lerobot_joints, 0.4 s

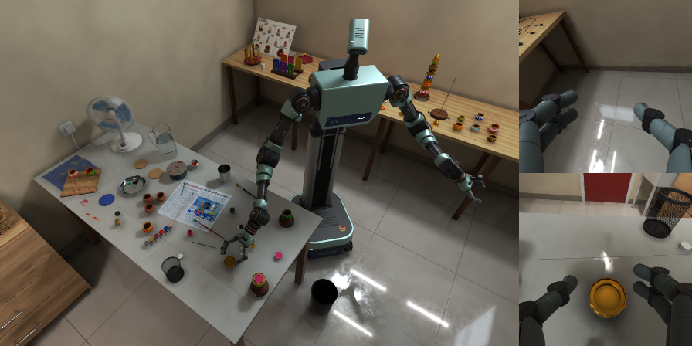R joints 12 33 62 -19 -44 149, 549 -665 70, 45 -69 -58, -77 -62 15, 66, tips 0 -42 146, 12 41 146, -12 41 147. L joints -3 37 99 -15 -78 149, 479 595 158, 32 75 -59, 81 -54 -25, 66, tips 0 43 145, 12 -41 147, -12 -41 146. Torso joints 766. Base. Camera 1282 -605 1377, -69 9 -72, 17 99 -3
{"right_j1.pos": 11.8, "right_j2.pos": 32.6, "right_j3.pos": 61.7, "right_j4.pos": -18.9, "right_j5.pos": -44.1, "right_j6.pos": 148.8, "right_grip.pos": 52, "right_thumb_x.pos": 0.0, "right_thumb_y.pos": -42.3, "right_thumb_z.pos": 145.7, "right_index_x.pos": 11.5, "right_index_y.pos": 40.7, "right_index_z.pos": 146.3, "right_middle_x.pos": -11.5, "right_middle_y.pos": 40.7, "right_middle_z.pos": 146.7, "left_j1.pos": -3.1, "left_j2.pos": 37.2, "left_j3.pos": 98.6, "left_j4.pos": -14.8, "left_j5.pos": -77.8, "left_j6.pos": 148.6, "left_grip.pos": 53, "left_thumb_x.pos": 0.0, "left_thumb_y.pos": 42.6, "left_thumb_z.pos": 145.4, "left_index_x.pos": 11.5, "left_index_y.pos": -40.8, "left_index_z.pos": 146.5, "left_middle_x.pos": -11.5, "left_middle_y.pos": -41.2, "left_middle_z.pos": 146.3, "t1.pos": 766.0, "forward.pos": 0.0, "left.pos": 0.0, "turn_left.pos": 0.0}

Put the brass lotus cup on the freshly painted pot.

{"right_j1.pos": 13.3, "right_j2.pos": 31.2, "right_j3.pos": 55.8, "right_j4.pos": -22.3, "right_j5.pos": -39.8, "right_j6.pos": 151.3, "right_grip.pos": 57, "right_thumb_x.pos": 0.0, "right_thumb_y.pos": -45.3, "right_thumb_z.pos": 145.6, "right_index_x.pos": 11.5, "right_index_y.pos": 43.7, "right_index_z.pos": 146.3, "right_middle_x.pos": -11.5, "right_middle_y.pos": 43.7, "right_middle_z.pos": 146.7, "left_j1.pos": -3.0, "left_j2.pos": 37.2, "left_j3.pos": 98.6, "left_j4.pos": -14.8, "left_j5.pos": -77.8, "left_j6.pos": 148.6, "left_grip.pos": 53, "left_thumb_x.pos": 0.0, "left_thumb_y.pos": 42.7, "left_thumb_z.pos": 145.3, "left_index_x.pos": 11.5, "left_index_y.pos": -41.1, "left_index_z.pos": 146.5, "left_middle_x.pos": -11.5, "left_middle_y.pos": -41.7, "left_middle_z.pos": 146.7, "t1.pos": 766.0, "forward.pos": 0.0, "left.pos": -0.1, "turn_left.pos": 0.0}
